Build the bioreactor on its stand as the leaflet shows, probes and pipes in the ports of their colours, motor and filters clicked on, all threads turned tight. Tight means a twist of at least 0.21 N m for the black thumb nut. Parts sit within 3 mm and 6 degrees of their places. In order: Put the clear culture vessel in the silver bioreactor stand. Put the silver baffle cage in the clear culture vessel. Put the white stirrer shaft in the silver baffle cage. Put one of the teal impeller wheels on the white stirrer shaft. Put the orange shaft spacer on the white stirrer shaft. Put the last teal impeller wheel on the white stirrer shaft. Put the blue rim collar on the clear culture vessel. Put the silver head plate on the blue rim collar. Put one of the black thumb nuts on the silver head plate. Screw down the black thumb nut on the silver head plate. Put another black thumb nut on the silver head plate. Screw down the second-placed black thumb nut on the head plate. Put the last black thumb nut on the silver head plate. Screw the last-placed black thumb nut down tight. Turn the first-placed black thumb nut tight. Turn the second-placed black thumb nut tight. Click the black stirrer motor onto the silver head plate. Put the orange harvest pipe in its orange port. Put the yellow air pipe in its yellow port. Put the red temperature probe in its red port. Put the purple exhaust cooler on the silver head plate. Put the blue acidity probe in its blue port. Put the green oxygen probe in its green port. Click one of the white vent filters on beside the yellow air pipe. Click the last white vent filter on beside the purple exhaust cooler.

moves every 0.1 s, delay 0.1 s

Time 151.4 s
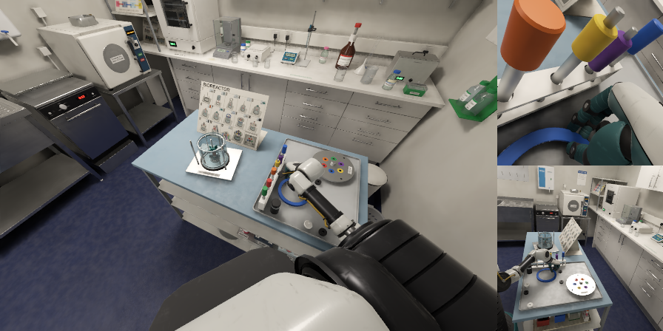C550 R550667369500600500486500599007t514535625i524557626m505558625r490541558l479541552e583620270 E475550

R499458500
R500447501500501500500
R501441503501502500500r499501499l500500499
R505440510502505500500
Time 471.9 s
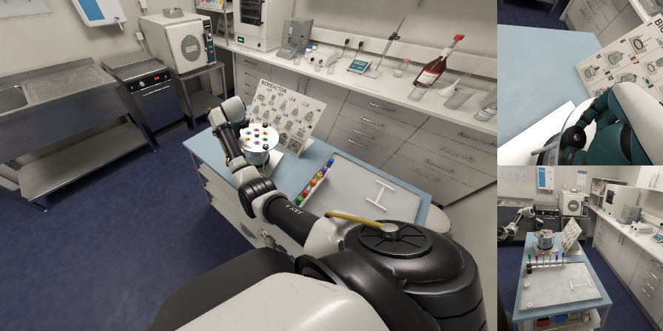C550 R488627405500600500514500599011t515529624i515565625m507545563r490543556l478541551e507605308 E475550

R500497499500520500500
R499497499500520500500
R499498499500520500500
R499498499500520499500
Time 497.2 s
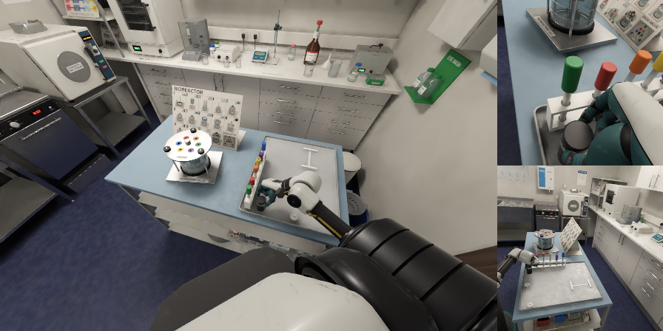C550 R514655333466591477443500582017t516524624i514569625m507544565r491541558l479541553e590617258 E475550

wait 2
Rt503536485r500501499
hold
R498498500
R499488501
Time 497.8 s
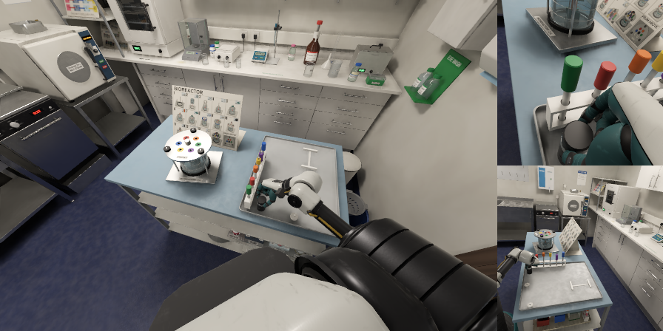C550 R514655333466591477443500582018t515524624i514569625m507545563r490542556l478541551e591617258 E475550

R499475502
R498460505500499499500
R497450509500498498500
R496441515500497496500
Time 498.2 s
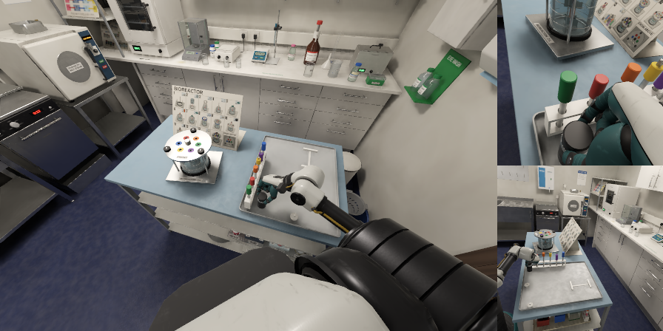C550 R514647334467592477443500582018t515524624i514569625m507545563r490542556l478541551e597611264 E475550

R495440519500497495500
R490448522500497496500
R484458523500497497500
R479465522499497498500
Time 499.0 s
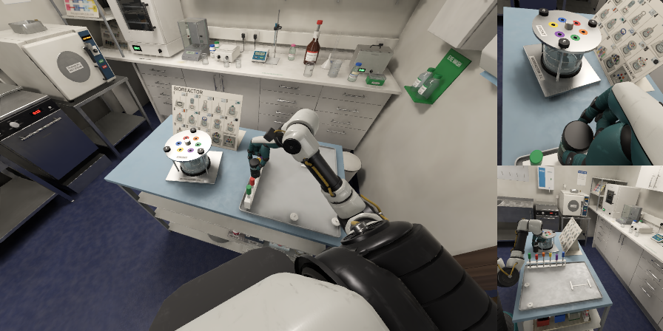C550 R505614349475594475438505578018t515524624i514569625m507545563r490542556l478541551e574616294 E475550

R460489528500498500500
R452489531500497501500
R447488533500497501500
R445489533500498501500
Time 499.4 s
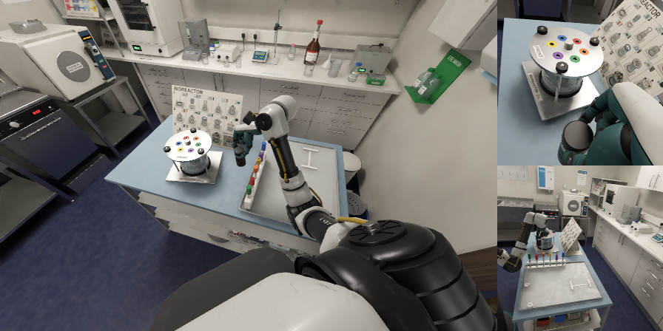C550 R490609360475593473435505576018t515524624i514569625m507545563r490542556l478541551e539619303 E475550

R444490533501498501500
R446491531501498501500
R447491529501498502500
R450492527501498502500
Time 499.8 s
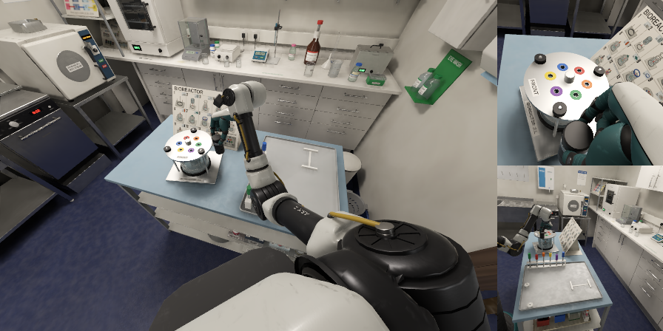C550 R468606374475592471432505573018t515524624i514569625m507545563r490542556l478541551e514608309 E475550

R454494525502498502500
R458495522502499502500
R462496519501499502500
R466497517501499502500
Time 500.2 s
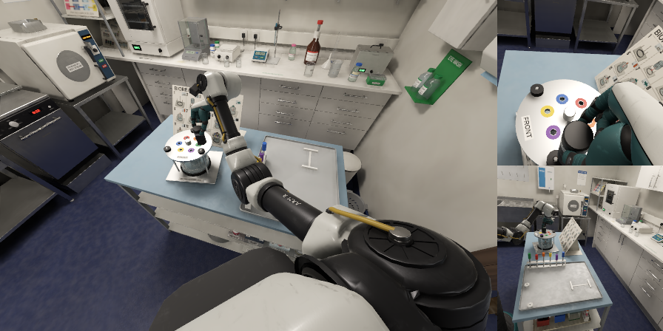C550 R449604384474592470429503570018t515524624i514569625m507545563r490542556l478541551e502594314 E475550

R471499516501500502500
R475502514501500502500
R480505511
R486508508
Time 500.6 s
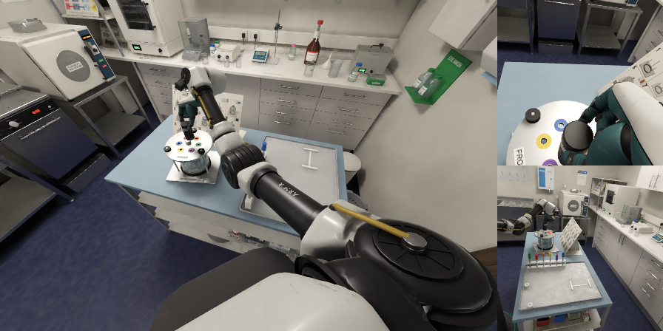C550 R436603390473591469427501568018t515524624i514569625m507545563r490542556l478541551e497582318 E475550

R493510504501501501500
R498509501
hold
Rt502536486r500501499
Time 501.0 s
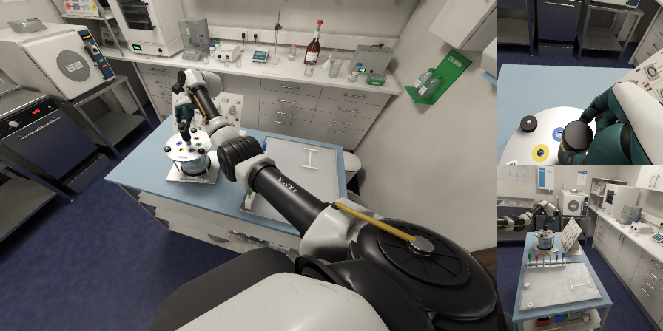C550 R432607392472591470427500568018t515524624i514569625m507545563r490542556l478541551e496577319 E475550

hold
hold
hold
hold
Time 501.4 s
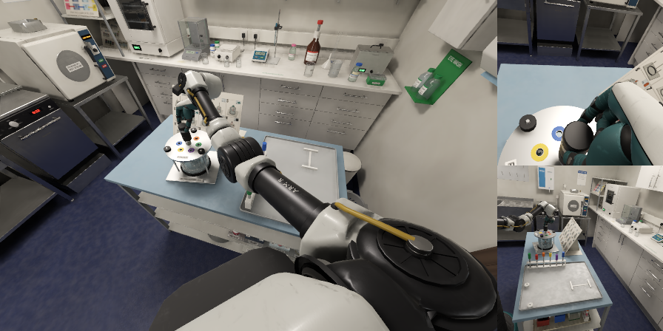C550 R432608393472591470427500569018t514524624i514569625m507545563r490543556l478541551e496578319 E475550

hold
R501497497
hold
hold
hold
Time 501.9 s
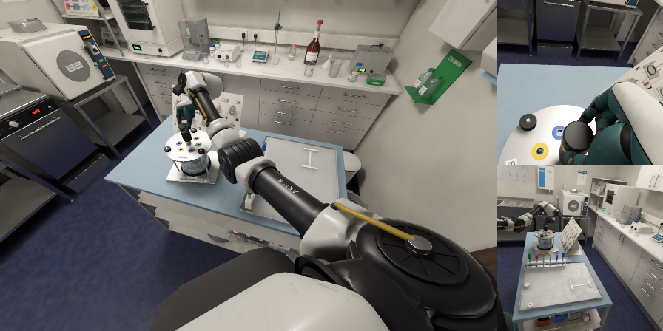C550 R433608392472591470427500569018t514524624i514569625m507545563r490543556l478541551e496579319 E475550

hold
R499498497
R498499496499500500500
hold
R499499498
R500500498
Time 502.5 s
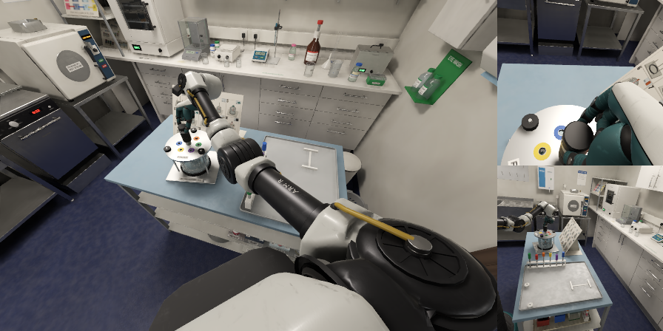C550 R432608392472591469427501569018t514524624i514569625m507545563r490543556l478541551e496579319 E475550

R500502498
R500504498
R500504498
R500503498
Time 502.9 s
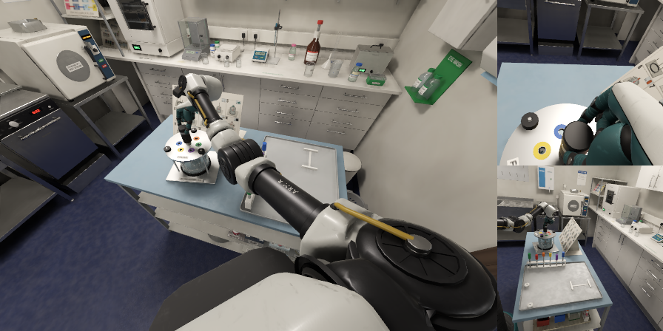C550 R432610392472591469427501569018t514524624i514569625m507545563r490543556l478541551e496579319 E475550

R500503498t505536485
R500504498
R500504498
R500504498
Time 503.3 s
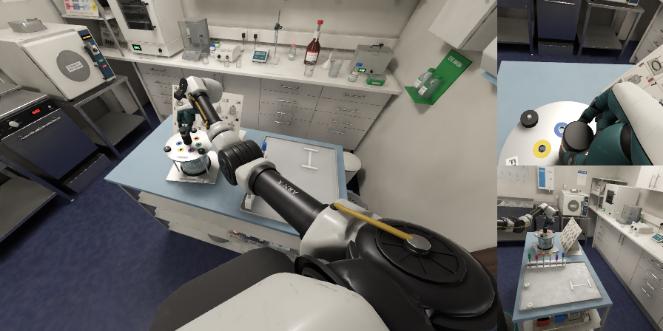C550 R432612392472591469427501569018t514524624i514569625m507545563r490543556l478541551e496580318 E475550

R500503498
R500503498
R500503498
R500504498
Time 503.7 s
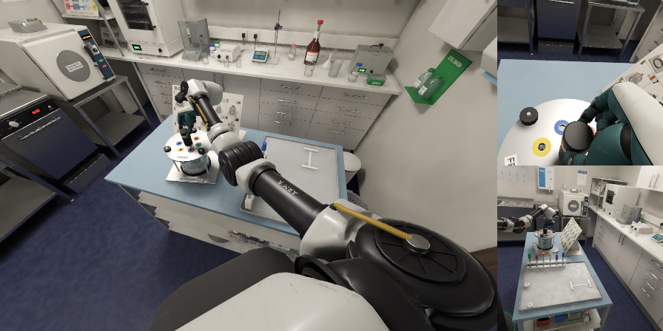C550 R432615392472591469427501569018t514524624i514569625m507545563r490543556l478541551e496580318 E475550

R500498498
hold
hold
R500498498
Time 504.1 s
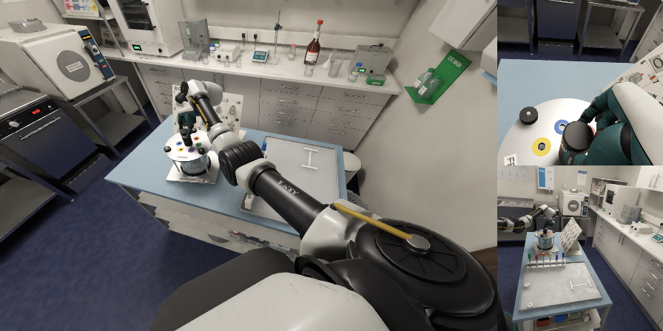C550 R432615392472591469427501569018t514524624i514569625m507545563r490543556l478541551e496580318 E475550

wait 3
R500499498
R501501498
R501503498
R500505498500500500500
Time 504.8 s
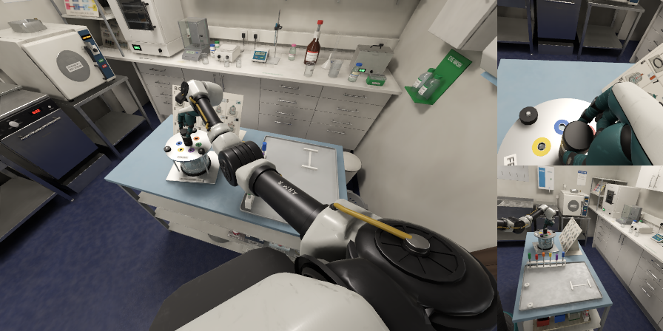C550 R432615392471591470427500569018t514524624i514569625m507545563r490543556l478541551e496580318 E475550

R500507498
R500508498
R500510498
R500512498
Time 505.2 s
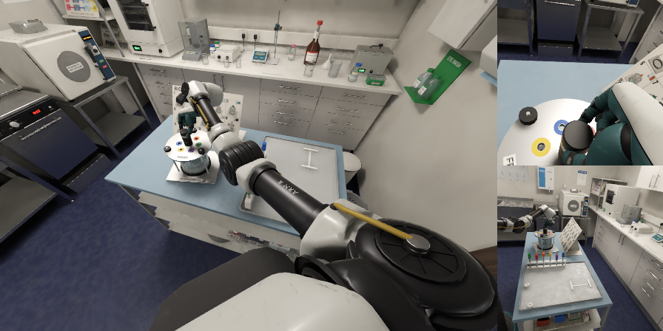C550 R432615393471591470427499569018t516524624i515569625m507545563r490543556l478541551e496580319 E475550

R500513497
R501515497
R500516497
R500518497
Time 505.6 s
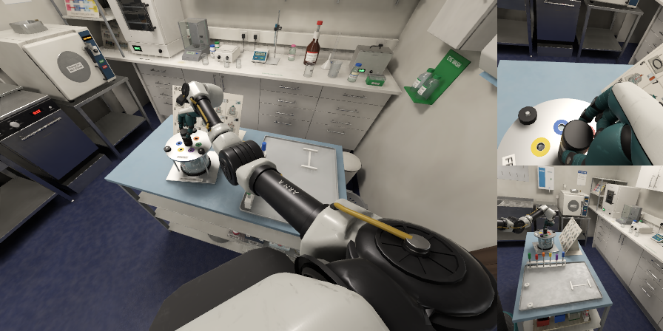C550 R432616393470591471427499569018t516524624i515569625m507545563r490543556l478541551e496580320 E475550

R499499500500500500500
hold
hold
hold
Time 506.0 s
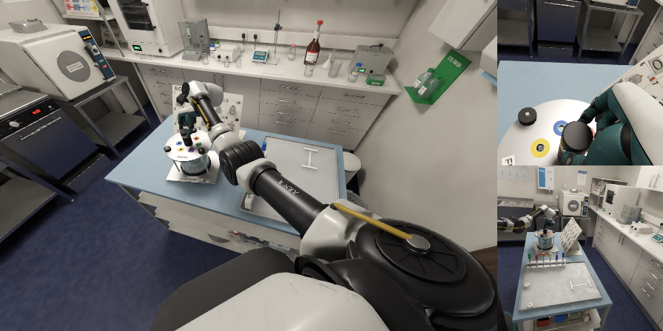C550 R432615393470591470427499569019t516522624i515567625m507545563r490543556l478541551e496580319 E475550

Ri506465484
hold
R499498499
hold
hold
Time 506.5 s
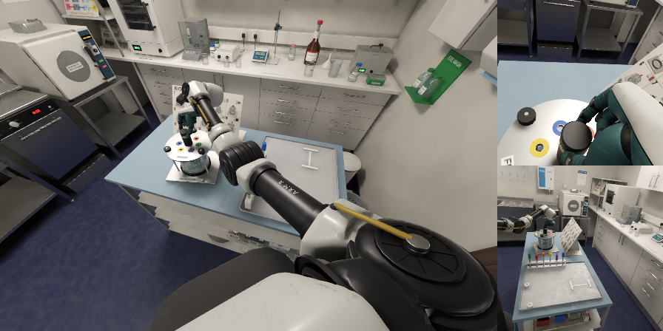C550 R432615393470591470428499569019t517523624i517567625m507545563r490543556l478541551e496580319 E475550

R499498498
Rt501526493i502476492
Rt500506499i500494499
Rt500498500i500501500
Rt500497500i501503500
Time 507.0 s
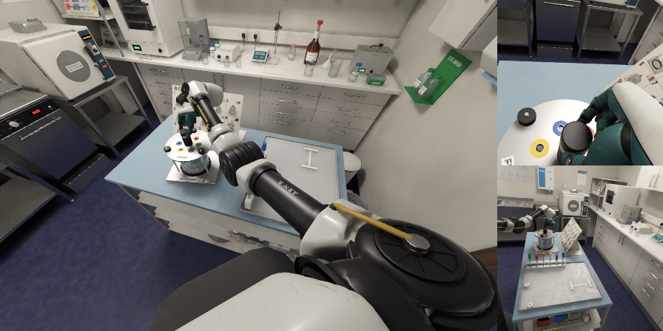C550 R432615393470591471428499569020t516522624i515568626m507545563r490543556l478541551e496581319 E475550

Rt500495500i501506500m500500501r500499501l500500501
Rt499494500i500510500m500499505r500498504l500499504
Rt499496500i499507500m500499506l501497504
Rt499499500i499503500m499500506r500499507l501498505
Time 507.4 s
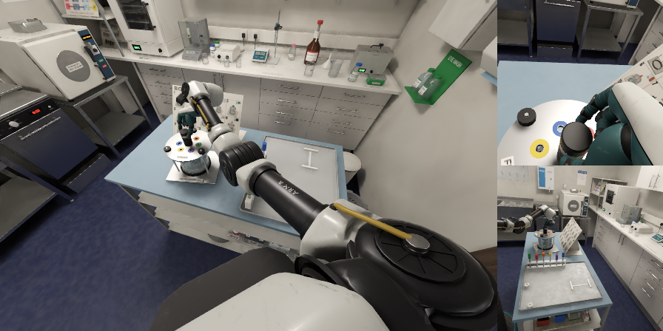C550 R432615393470591470427499569028t516516624i516575626m507544564r490542557l478541552e496581318 E475550

Rm499500506r500499505l500500503
Rm500500505r500499504l500500503
Rt500501500r500500502
Rm500500502r500500502l500500502
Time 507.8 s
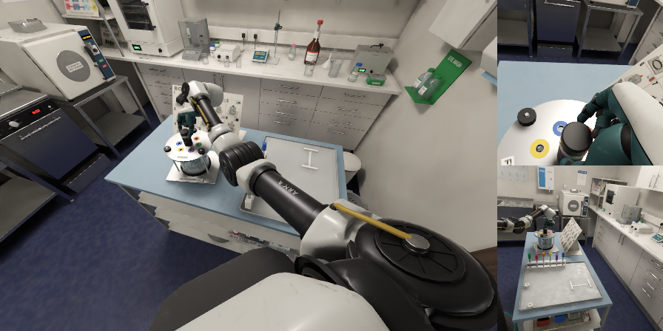C550 R432615393470591470427499569031t515515624i515578626m506544572r490540564l478539557e496581318 E475550

hold
hold
R500491498l501500501
R500481498t500502501i500497500
R509474496501499499500t500505501i500495500
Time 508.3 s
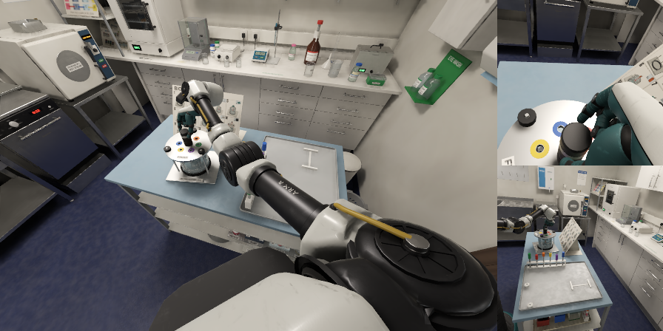C550 R432613393470591470427499569030t515516624i515578626m506544574r490540566l479539559e496581318 E475550

R522473492502498498500t500505500i500495500
R539483488503497497500t500502499i500498499
R551494484504496496500t500511498i500489498m500500498r500500499l500500499
R558505480504495495500t500502500i500497500m500499500r499500500l500499500
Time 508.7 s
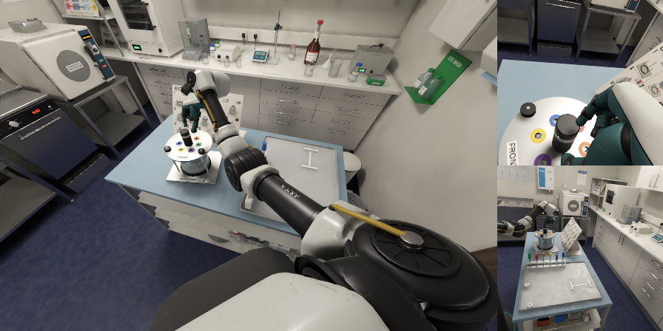C550 R443605390473593473426498567022t516521624i516572625m506544574r490540566l479539560e499586318 E475550

R558511477505494494500t500510498i501490498m500500498r500500499l500500499
R555515475506493494500t499497501i499504501m500500501r500500501l500500501
R554517474507492494500
R553517473507492494500i499506501
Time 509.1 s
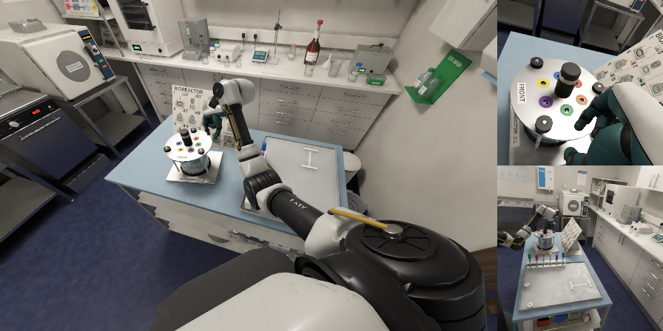C550 R466610382482596480421498561014t515526624i516568625m506543573r490540566l479539559e511603313 E475550

R553518473507492494500
R552518473507493494500
R549518474507493494500
R543516476506493495500
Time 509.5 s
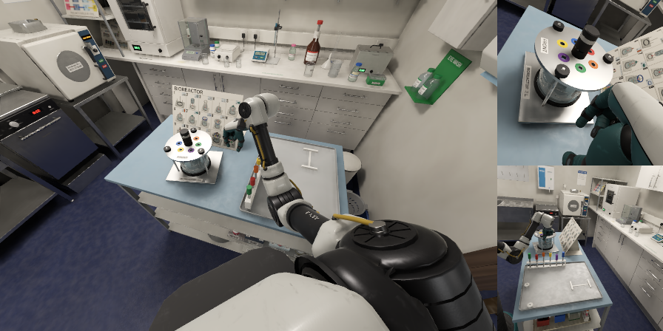C550 R488618372492599489415499553019t514523625i515571625m506543574r490540566l479539560e529616306 E475550

R538514479506494496500
R532512482505495496500
R527510484504496497500
R520507488503497498500
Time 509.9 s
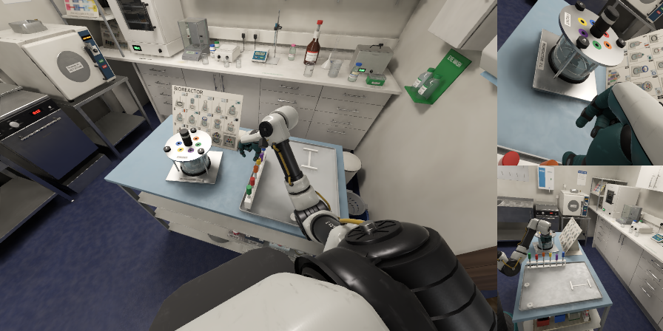C550 R503624365498600497411500546020t514523625i515571625m506543574r490540566l479539560e549622298 E475550

R516505490502497499500
R509502494501498499500
R503500497
R499499499
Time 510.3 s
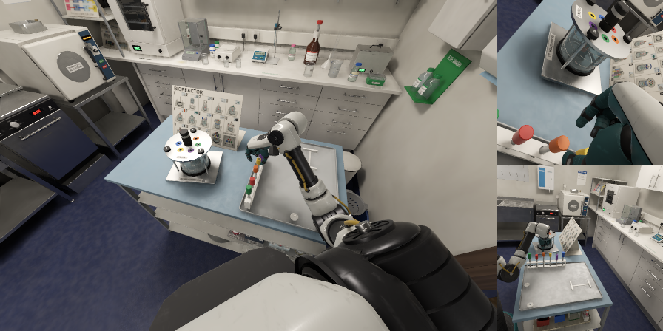C550 R509626362500600500410500543020t514523625i515571625m506543574r490540566l479539560e562621295 E475550

hold
hold
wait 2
R499498500
hold
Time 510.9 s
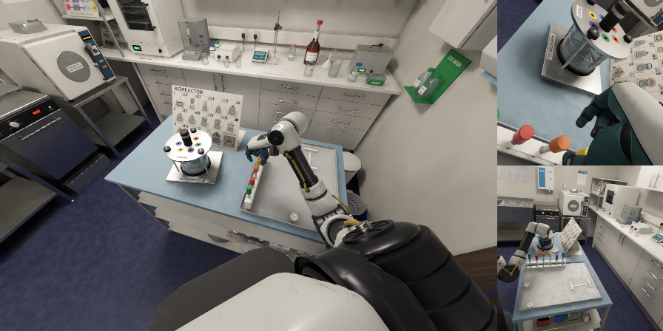C550 R509626362500600500410500543020t514523625i515571625m506543574r490540566l479539560e562621295 E475550

R498499500
hold
hold
hold
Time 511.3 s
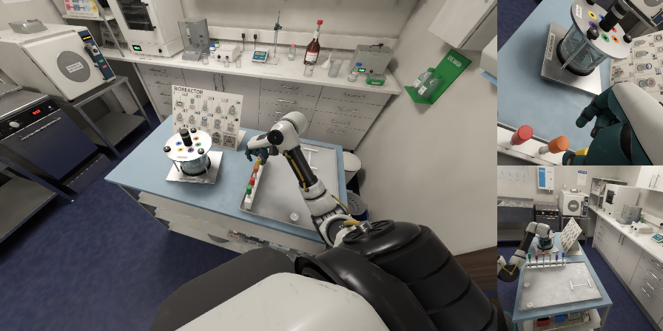C550 R509626362500600500410500543020t514523625i515571625m506543574r490540566l479539560e561621295 E475550

R499505499501500500500
R499511499
R499516499
R500516499
R500514499
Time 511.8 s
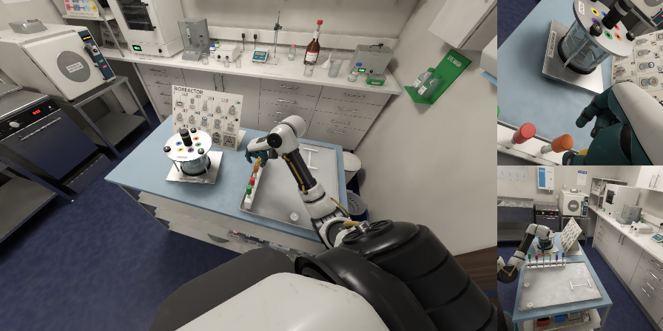C550 R508630362500600500410500543020t514523625i515571625m506543574r490540566l479539560e561622292 E475550

R499511499
R499509499
R499507499
hold
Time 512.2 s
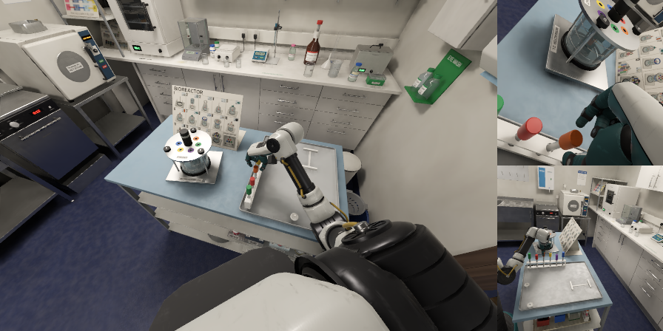C550 R509636362500600500410500543020t514523625i515571625m506543574r490540566l479539560e561624290 E475550

hold
hold
Rt501507500i500496500
hold
Rt500506500i500495500
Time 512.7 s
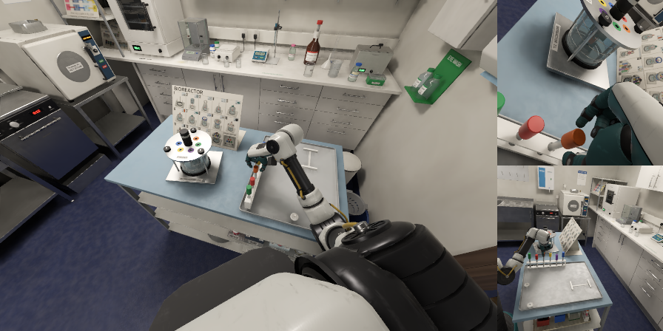C550 R509637362500600500410500543018t515524625i515570625m506543574r490540566l479539560e560624289 E475550

Rt500505500i500495500
Rt500505500i500495500
Rt500505500i500495500
R499499499t500502499i500498499
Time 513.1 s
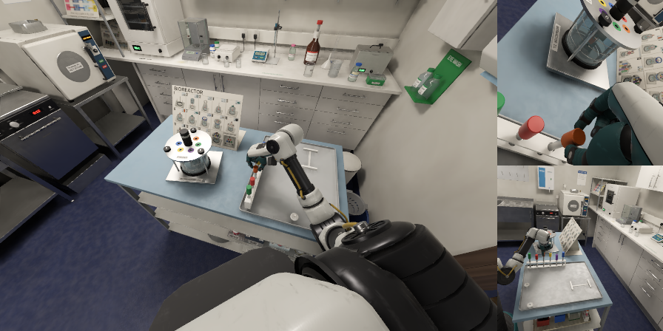C550 R509637362500600500410500543008t515531625i515565626m506543574r490540566l479539560e560624289 E475550

Rt500507497i501492497m500500499r500500498l500500498
Rt501513496i502488496m500500497r500500497l501500497
Rt501515495i502487496r500500497
Rm500500497r500500497l501501497
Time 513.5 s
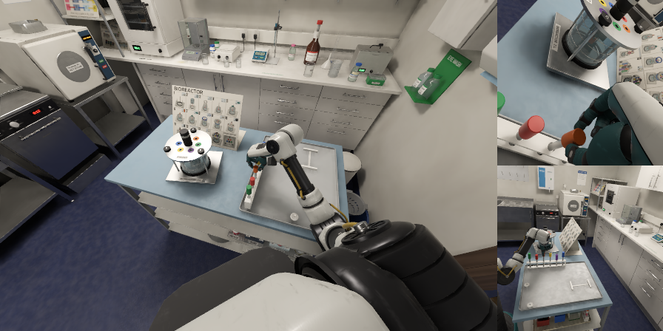C550 R509637362500600500410500543006t515532624i515563625m506544573r490540565l479539558e560624289 E475550

Rm500500497r500500497
Rt502513496i502487496m500500497r500500497l500500498
Rm500500497r500500497l500500498
hold
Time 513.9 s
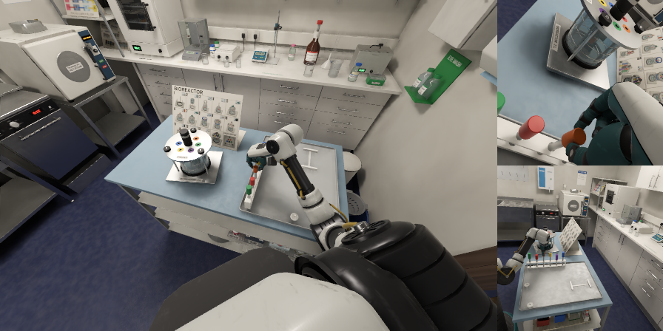C550 R509637362500600500410500543005t515533624i516563625m506544569r490540561l479540555e560624289 E475550

R499496499m500500497r500501497l500501498
R499487499
R499475499m500500497l500501498
R499462499r499501499
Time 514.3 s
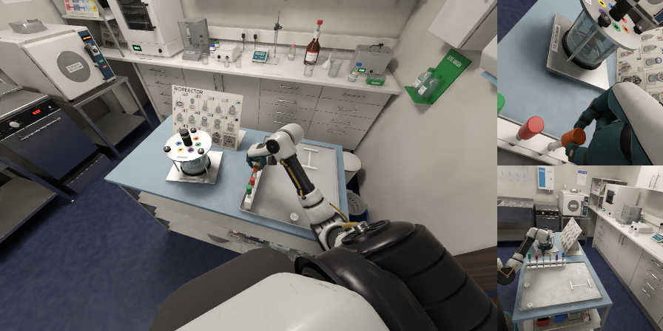C550 R509636362500600500410500543005t515533624i516563625m506544566r490541558l479541553e561624290 E475550

R499452499
R499443501m500501499r500501499l500501499
R498439503500501501500
R493440511499503503500
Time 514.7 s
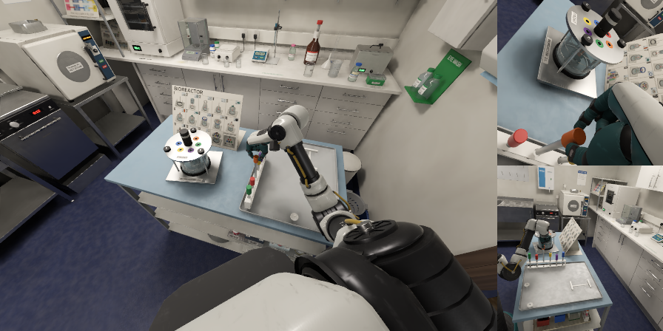C550 R508618362500600501410500543005t515533624i516563625m506544564r490541557l478541551e562618299 E475550

R488446522498506505500r500501499
R480460536497509507500
R474473547497512509500
R469485551497514509500
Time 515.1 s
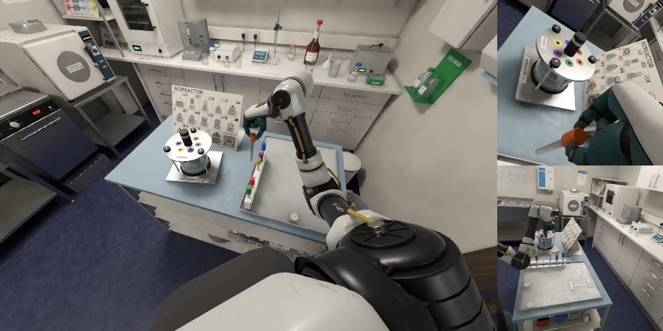C550 R504597371494600499414495550006t515533624i516563625m507545563r490542556l478542551e552609313 E475550

R467491551498514509500
R462494547498512507500
R457495543498511505500
R451495535499509502500
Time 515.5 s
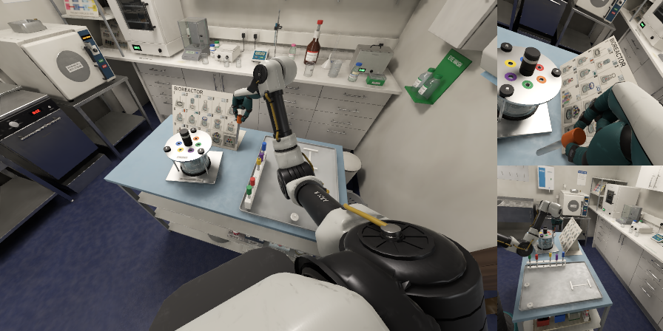C550 R491593391481598495425488565006t515533624i516563625m507545563r490543556l478542551e533600321 E475550

R447496527499507499500
R444495518500504496500
R445494509501502494500
R448493502503500493500
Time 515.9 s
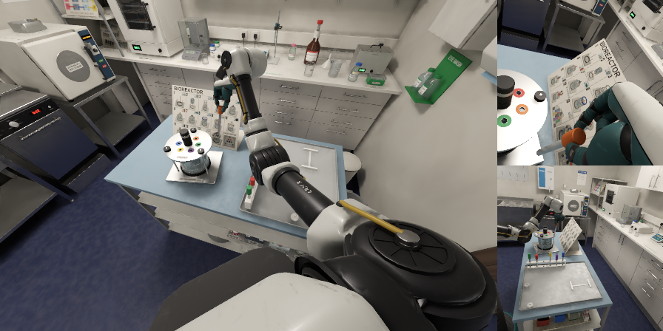C550 R471591403480598494431491572006t515533624i516563625m507545563r490543556l478542551e513587324 E475550

R452493497504499492500
R457494494504498492500
R461495493503498492500
R467498493503498493500
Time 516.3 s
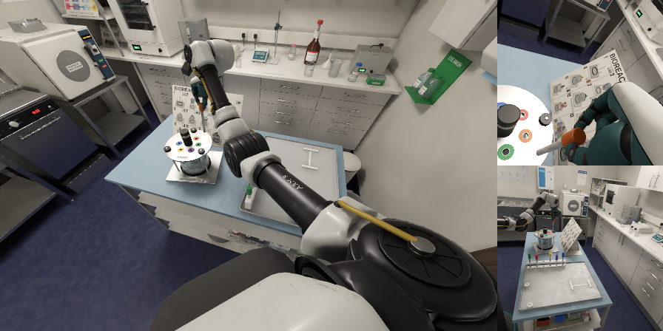C550 R452589404490599496430496571006t515533624i516563625m507545563r490543556l478542551e498575322 E475550

R471502493503498494500
R479508495502499496500
R488511497501499498500
R495511498
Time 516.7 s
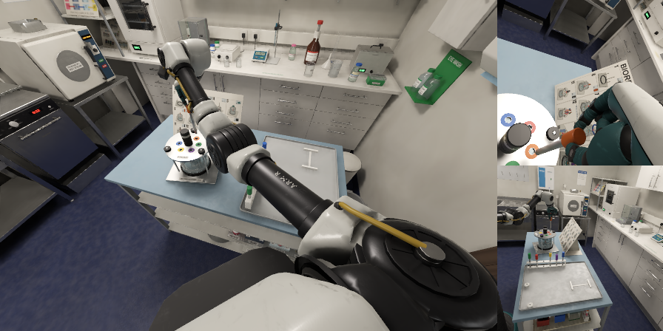C550 R440590402499600499428500569006t515533624i516563625m507545563r490543556l478542551e491567319 E475550

R498510498501500500500
R499505498
hold
hold
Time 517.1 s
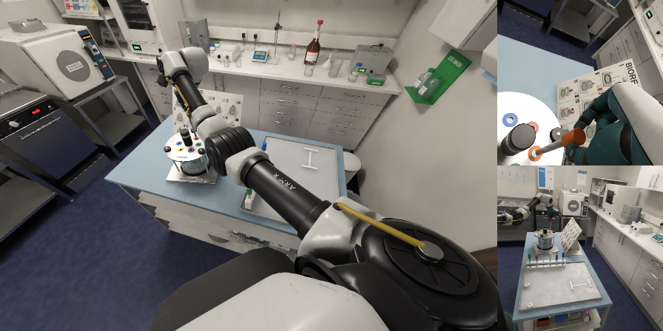C550 R439595402500600500428500569006t515533624i516563625m507545563r490543556l478542551e490569318 E475550

Rt503513496
hold
hold
hold
